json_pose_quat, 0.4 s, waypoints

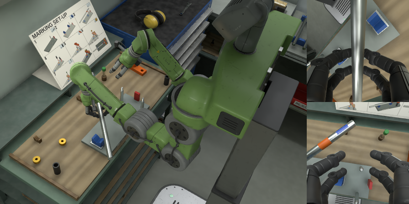R 553 -113 248, 49 8 -87, 17 -99 0, 43, tips 18 -29 147, 18 30 147, -18 30 146, -18 -30 147. L 506 84 173, -19 -20 -96, 68 68 -27, 13, tips 18 14 146, 18 -15 146, -18 -15 146, -18 14 145. Base. Camera -72 826 1315, 27 -60 -75, -86 -50 10
{"right": {"position": [0.553, -0.113, 0.248], "rotation": [0.022, -0.963, -0.084, -0.257], "gripper": 0.043, "thumb": [0.018, -0.029, 0.147], "index": [0.018, 0.030, 0.147], "middle": [-0.018, 0.030, 0.146], "ring": [-0.018, -0.030, 0.147]}, "left": {"position": [0.506, 0.084, 0.173], "rotation": [0.051, -0.380, -0.915, 0.129], "gripper": 0.013, "thumb": [0.018, 0.014, 0.146], "index": [0.018, -0.015, 0.146], "middle": [-0.018, -0.015, 0.146], "ring": [-0.018, 0.014, 0.145]}, "base": [0.000, 0.000, 0.000]}

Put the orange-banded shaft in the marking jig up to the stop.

{"right": {"position": [0.552, -0.113, 0.249], "index": [0.018, 0.031, 0.146], "middle": [-0.018, 0.031, 0.146]}, "left": {"position": [0.484, 0.079, 0.169], "rotation": [0.079, -0.582, -0.801, 0.114], "gripper": 0.000, "thumb": [0.018, -0.017, 0.127], "index": [0.018, 0.027, 0.117], "middle": [-0.018, 0.027, 0.117], "ring": [-0.018, -0.027, 0.117]}}
